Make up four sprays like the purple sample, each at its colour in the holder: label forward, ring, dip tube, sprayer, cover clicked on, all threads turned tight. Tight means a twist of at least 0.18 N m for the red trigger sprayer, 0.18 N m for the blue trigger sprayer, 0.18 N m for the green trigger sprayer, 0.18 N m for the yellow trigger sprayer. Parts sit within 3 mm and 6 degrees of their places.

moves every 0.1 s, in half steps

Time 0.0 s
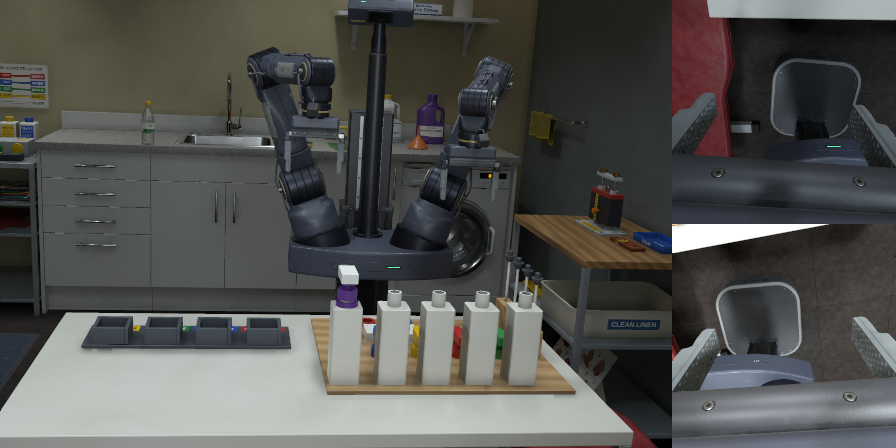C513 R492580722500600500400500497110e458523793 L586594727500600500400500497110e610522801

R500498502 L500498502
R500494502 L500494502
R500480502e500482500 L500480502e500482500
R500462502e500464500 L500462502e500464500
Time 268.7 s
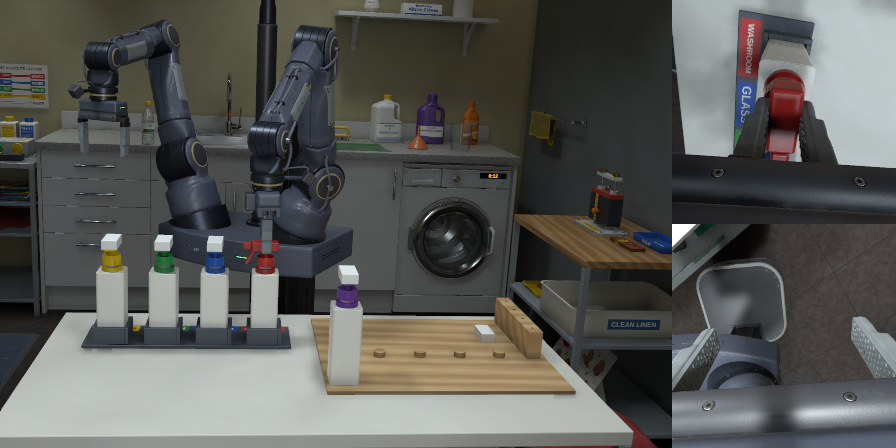C513 R364577737500600500409500541110e382508812 L470612656500600500517500401023e490507715

L502500502500582502500
L502498502500598502500
L502498502500602500500
L502498502500604500500
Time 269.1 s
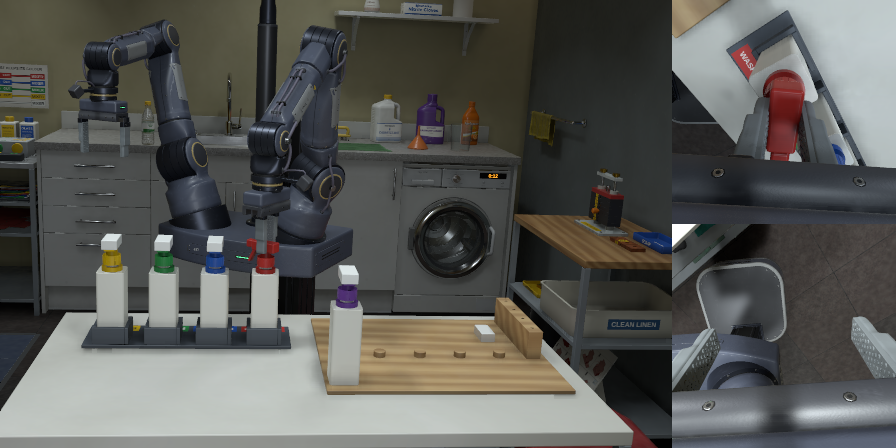C513 R364577737500600500409500541110e382508812 L470613656501600500451500413023e495508714

L502498502500604500500
L502498502500604500500
L500498502502596500500
L500498502502568500500
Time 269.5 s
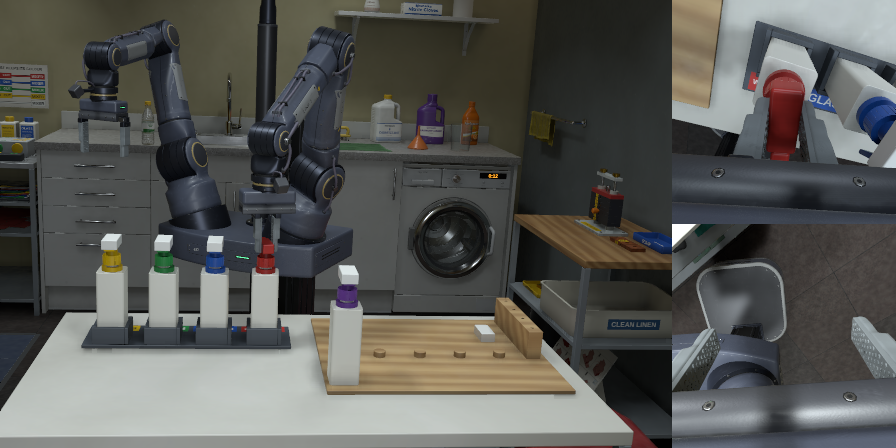C513 R364577737500600500409500541110e382508813 L470613655500600500403500476023e499508713

L502498502500540500500
L501498504500522500500
L502498502500514500500
hold
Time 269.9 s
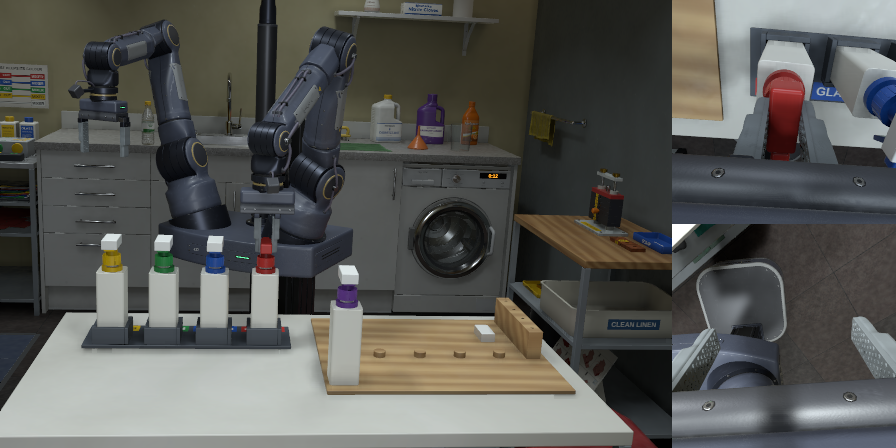C513 R364577737500600500409500541110e382508813 L470613656500600499400500491023e500509713

hold
L500498502500502500519
hold
hold
hold
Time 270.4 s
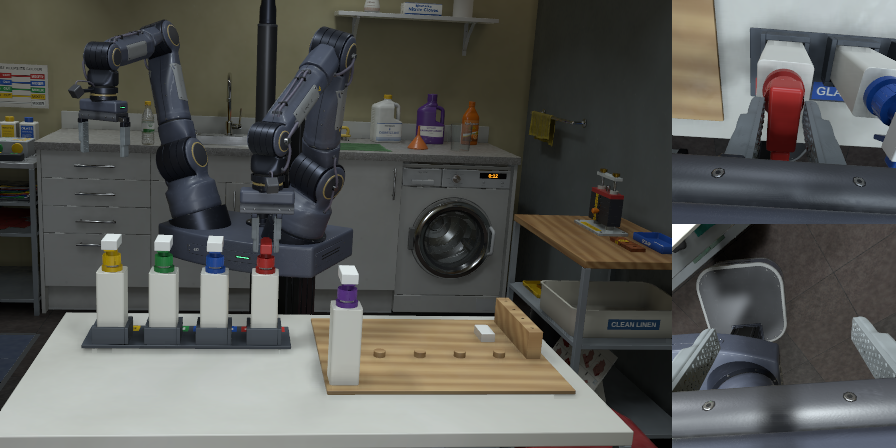C513 R364577737500600500409500541110e382508812 L470612656500600500400500492038e500509712

hold
hold
hold
hold
L502476502
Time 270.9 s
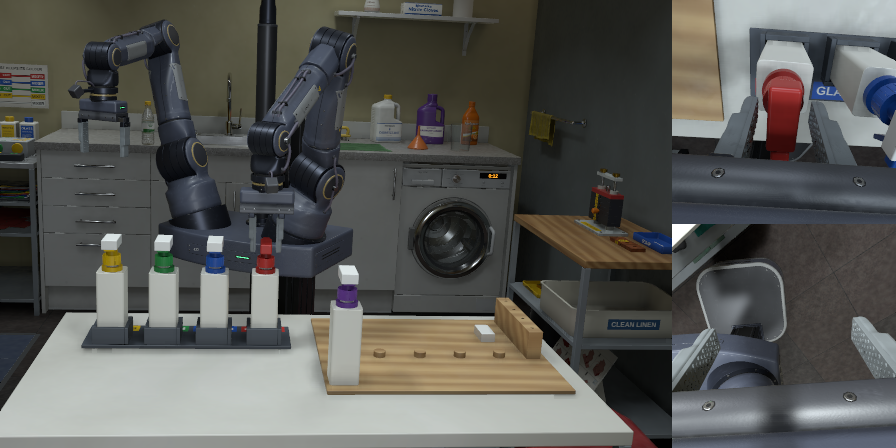C513 R364577737500600500409500541110e382508812 L470612656500600500400500492042e500509712

L504456503500500500506
L509452504
L519462506
L545476509
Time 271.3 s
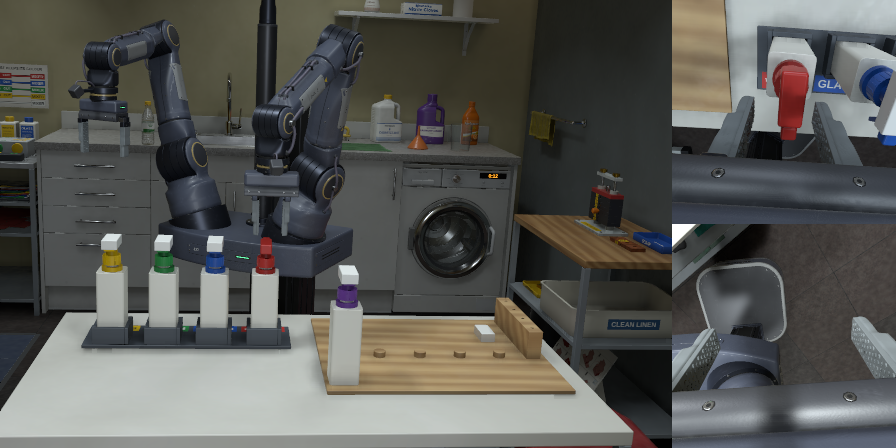C513 R364577737500600500409500541110e382508812 L473603656500600499400500492048e504507717

L573490513
L599502516
L615512517
L621522519
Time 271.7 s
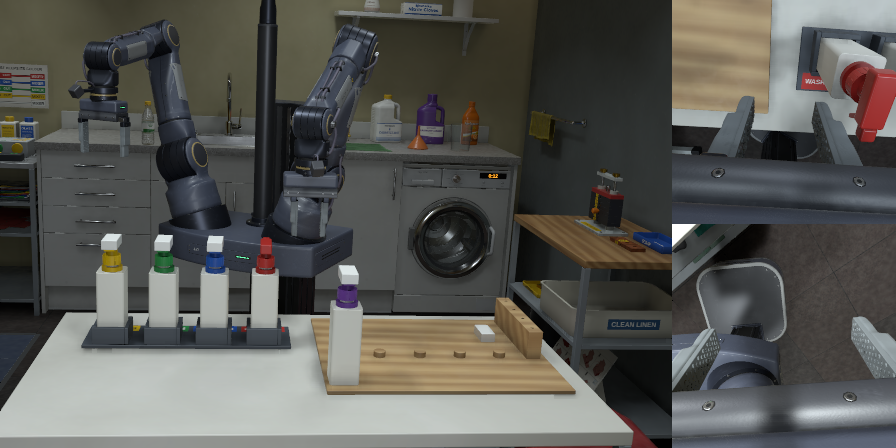C513 R364577737500600500409500541110e382508812 L492604659500600500400500492048e513507724

L619532518
L614542519500498500500
L611550517
L613556517
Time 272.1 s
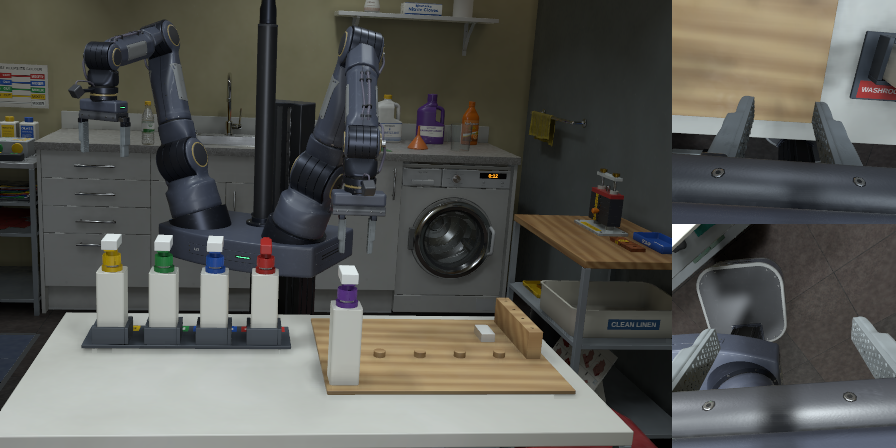C513 R364577737500600500409500541110e382508812 L520614663499600500400499491048e517507725

L611558517
L609556516500498498500
L613556517
L613552517
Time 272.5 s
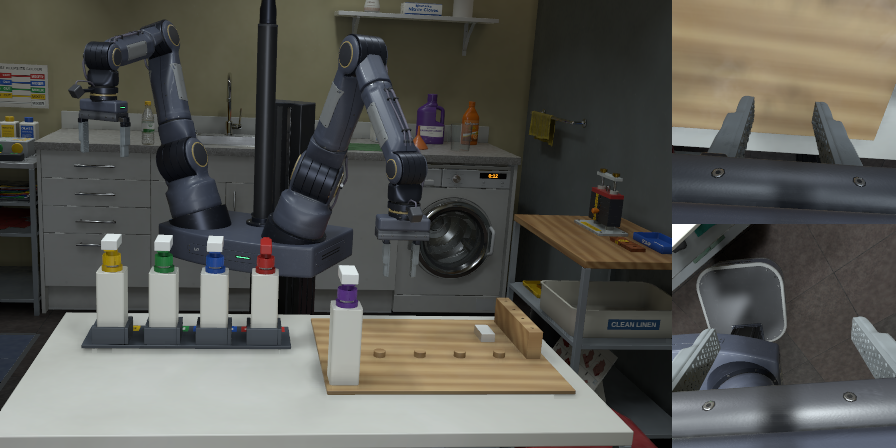C513 R364577737500600500409500541110e382508812 L544627666500600500400500490048e517511715

L612550519
L614552519
L613552517
L613552517
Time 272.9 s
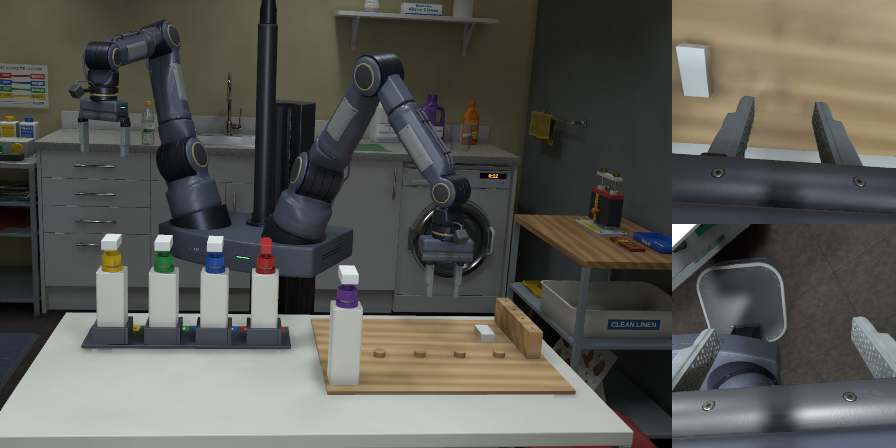C513 R364577737500600500409500541110e382508812 L566637669500600500400500490048e526520703

L609552518
L593544515
L575534513
L553524509
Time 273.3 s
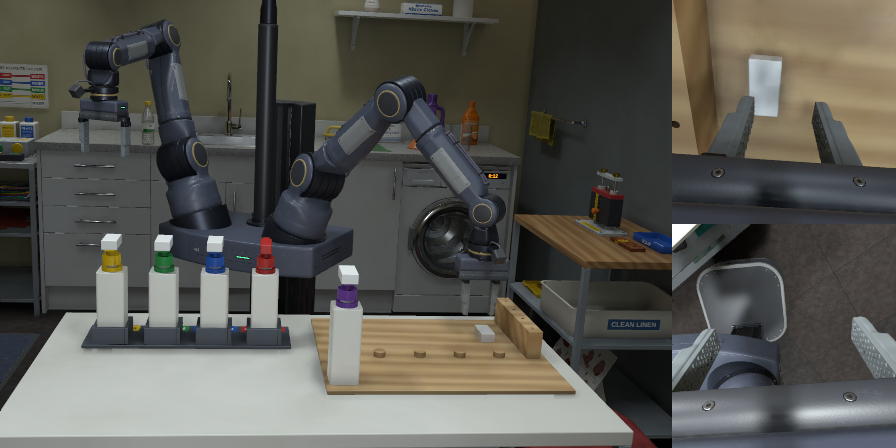C513 R364577737500600500409500541110e382508812 L589648673500600500400500490048e538533697

L535514507
L516506503
hold
L500498502
hold
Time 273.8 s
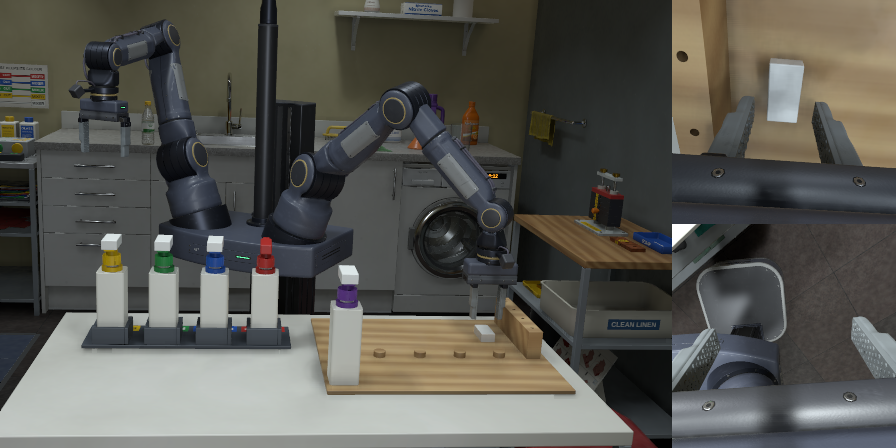C513 R364577737500600500409500541110e382508812 L592650673500600500400500490048e541536697

L500498502500498500500
hold
L498510502
L498528500
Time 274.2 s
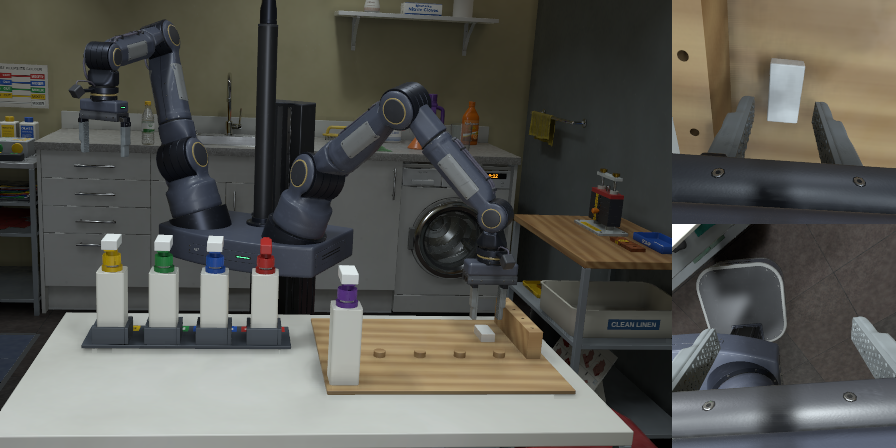C513 R364577737500600500409500541110e382508812 L592651673500600500401500489048e542537696

L498540500
L498540500
L498528500498500500460
L500518502498500500460
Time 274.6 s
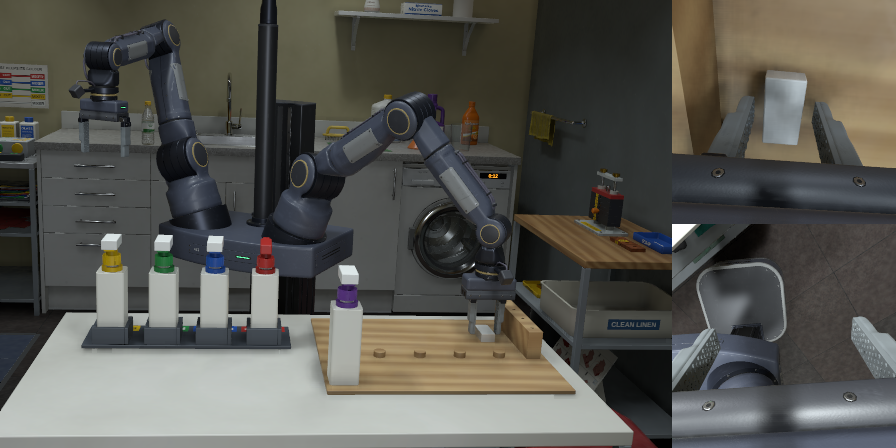C513 R364577737500600500409500541110e382508812 L592659673500600500401500489048e544542694

L499508504500500500460
L500502502500500500460
L498498502500500500469
hold
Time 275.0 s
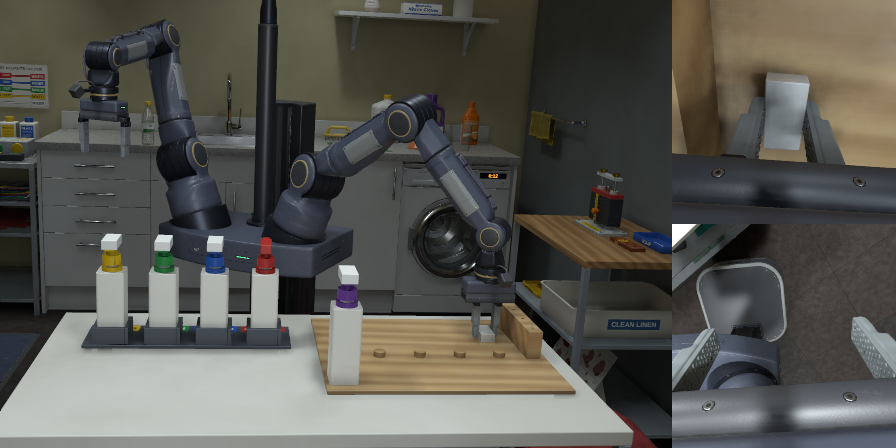C513 R364577737500600500409500541110e382508812 L592660673500600500401500489030e545543694

hold
L500498502
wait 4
L498498502
hold
L497498504
hold
hold
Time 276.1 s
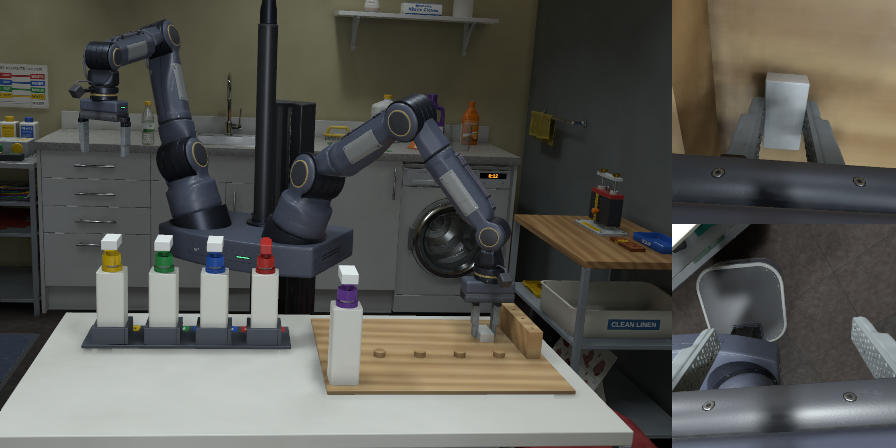C513 R364577737500600500409500541110e382508812 L591660673500600500401500489030e545542694

L492482500
L482466498
L458458496
L434458493e452452505
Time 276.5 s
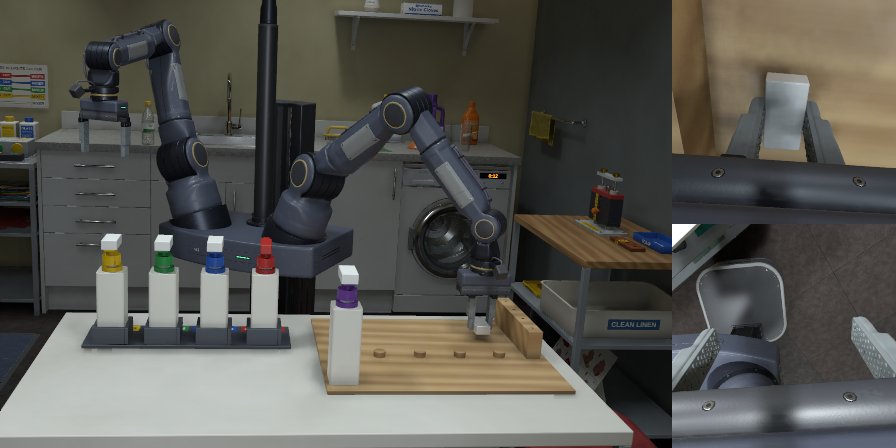C513 R364577737500600500409500541110e382508812 L589656673500600500401500489030e541537695

L411452488500500502500
L395446487499502506500
L388444487500502508500
L386444487500500508500
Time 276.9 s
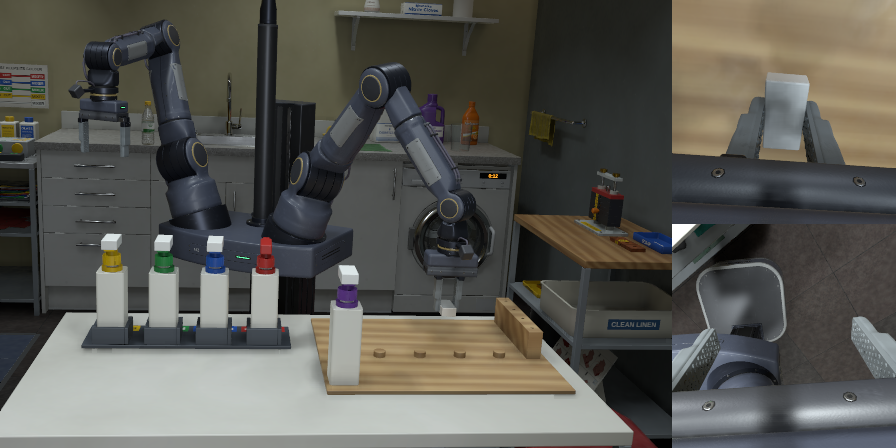C513 R364577737500600500409500541110e382508812 L566644669497600499401497490030e528524700

L383442484500500510500
L387444485500500512500
L385444485499500514500
L385442485499500514500
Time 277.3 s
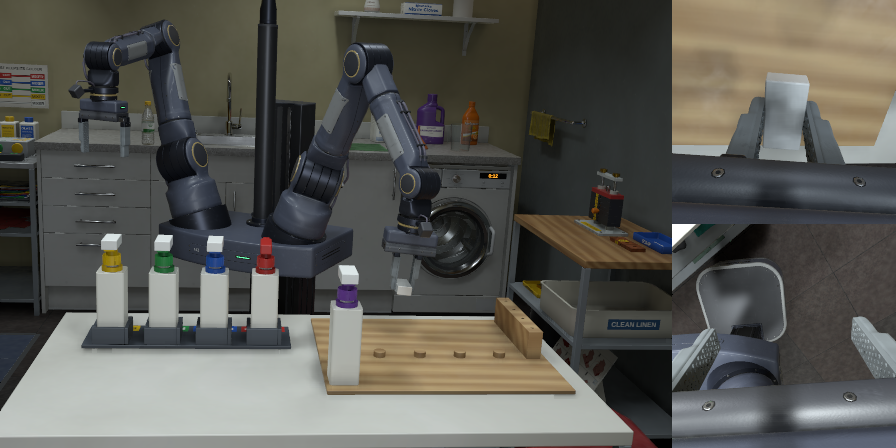C513 R364577737500600500409500541110e382508812 L540632665489599499401489490030e520514710

L387442485500502512500
L386444487500502512500
L387444485500500512500
L387444485500500512500
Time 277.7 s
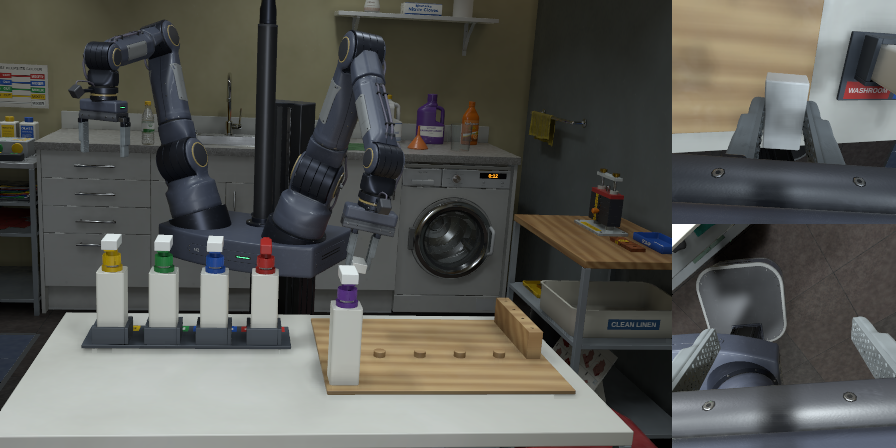C513 R364577737500600500409500541110e382508812 L515619662480598498402480491030e517509720

L385442485498500510500
L387442485498500508500
L389444485499500506500
L395452487
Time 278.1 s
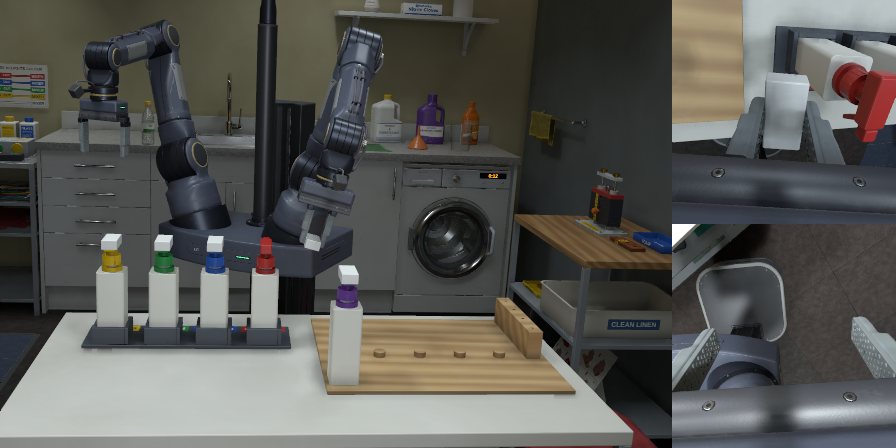C513 R364577737500600500409500541110e382508812 L490607658475597497404475491030e516507724

L406466489
L422480490500500502500
L444494493
L462500496
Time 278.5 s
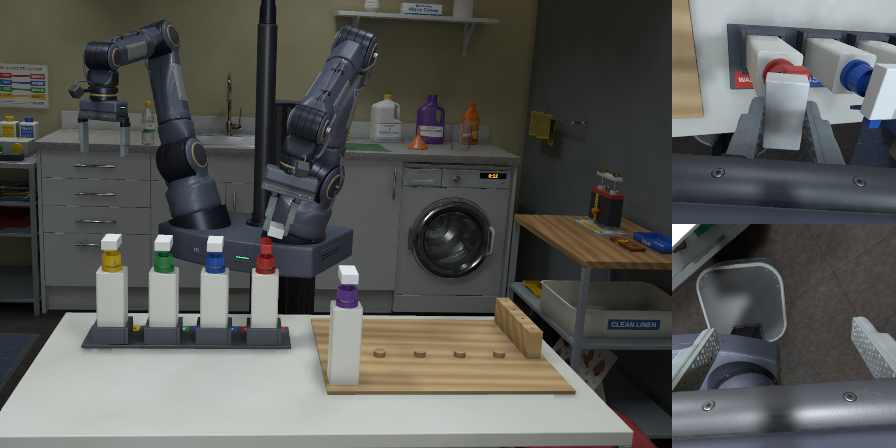C513 R364577737500600500409500541110e382508812 L473602656474597497404474491030e512507721

L482502498
hold
hold
hold
hold
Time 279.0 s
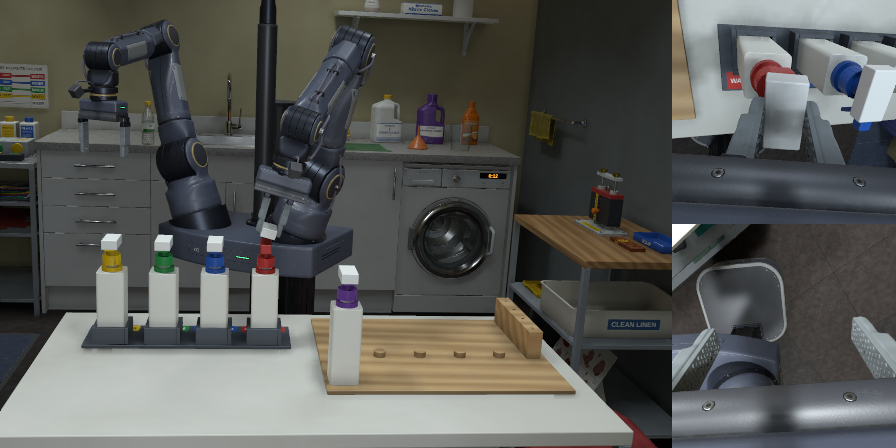C513 R364577737500600500409500541110e382508812 L471603655474597497404474491030e511507720

hold
L504500503
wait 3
L502500502
L502506502500502500500
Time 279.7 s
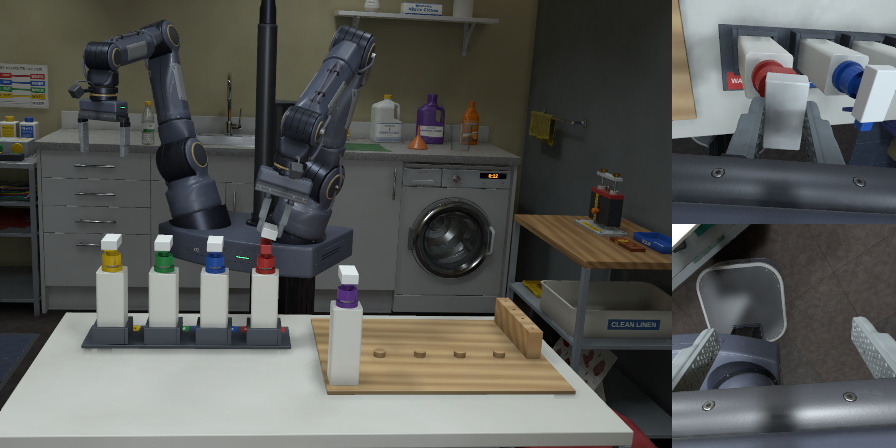C513 R364577737500600500409500541110e382508812 L471603655474597497404474491030e511507720

L502510502
L502510502
L502510502
L500510502
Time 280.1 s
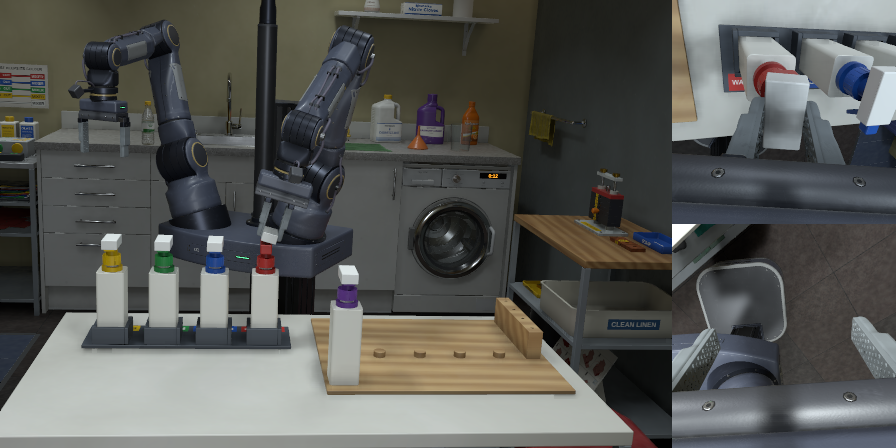C513 R364577737500600500409500541110e382508812 L471605655474597498404474492030e511508719

L496506501
L492500500500500498500
L493498503500500488500
L497502504503500474500
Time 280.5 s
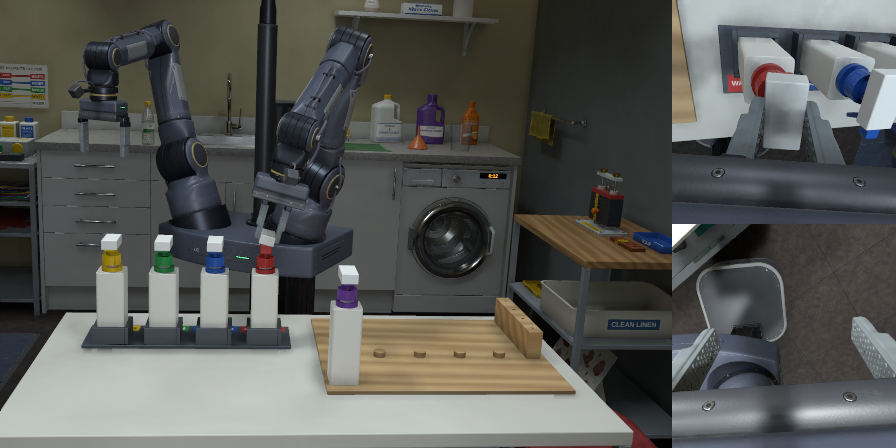C513 R364577737500600500409500541110e382508812 L470606655476597498403476492030e509508718

L498504502502500468500
L498504500502500470500
L502506502500500478500
L503508505
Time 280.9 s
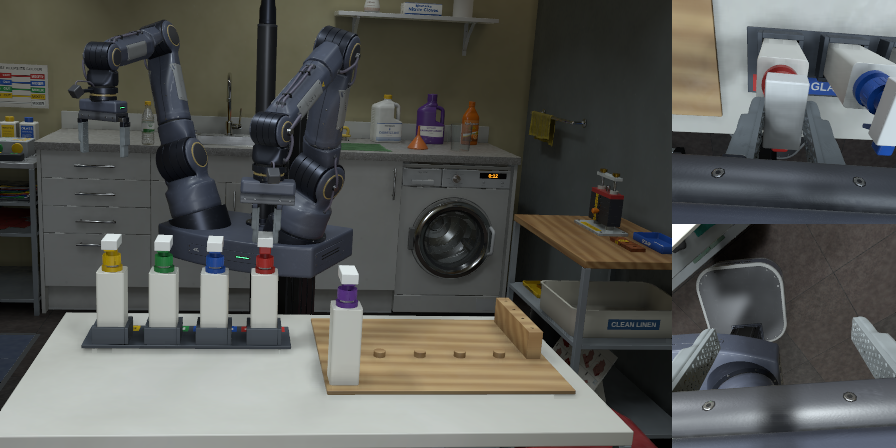C513 R364577737500600500409500541110e382508812 L470608655499600500400499491030e502508714

L505508505
L503508505
L501510504
L502510502
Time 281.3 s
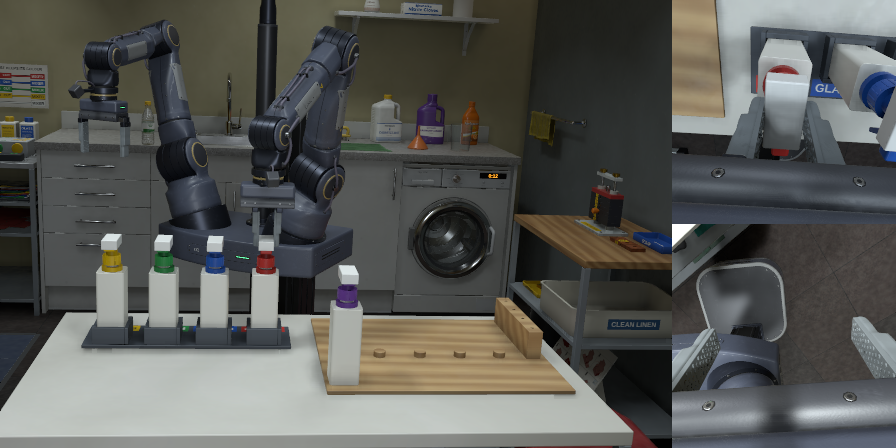C513 R364577737500600500409500541110e382508812 L470610656500600500400500492030e502508714

L502510502
L502514502
L502518502
L502522502
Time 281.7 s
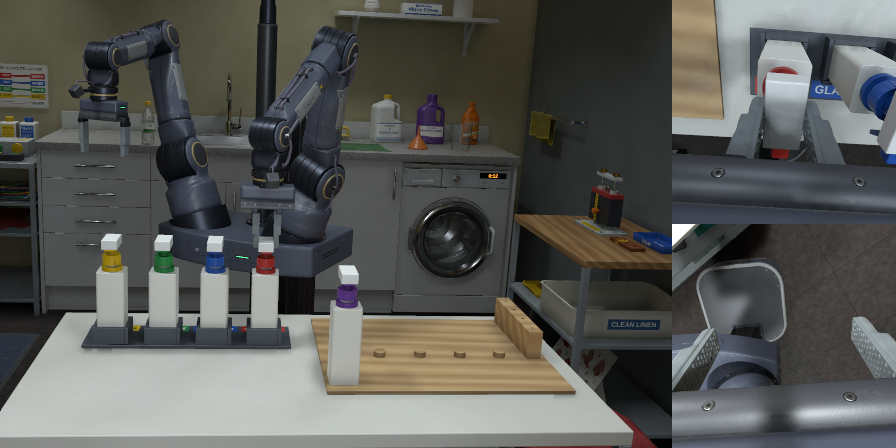C513 R364577737500600500409500541110e382508812 L470610656499600499400499491030e501508713

L501528504
L501530504
L501534504
hold
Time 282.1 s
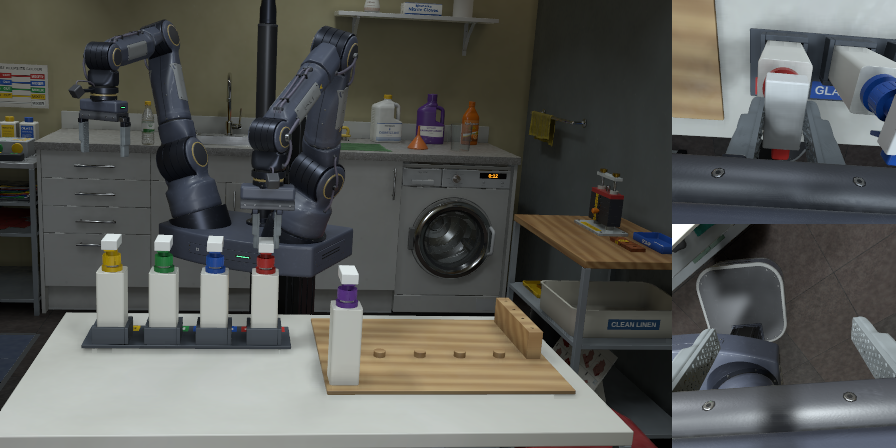C513 R364577737500600500409500541110e382508812 L470611655500600499400499491030e501508713

L502500500
hold
hold
hold
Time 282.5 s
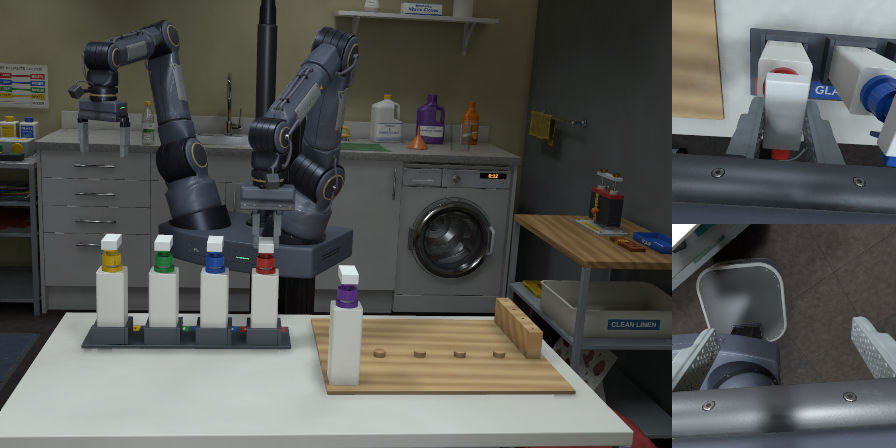C513 R364577737500600500409500541110e382508812 L470610655500600500400500491030e501509713

hold
R502500502
L501500504
hold
L501500504502500500516
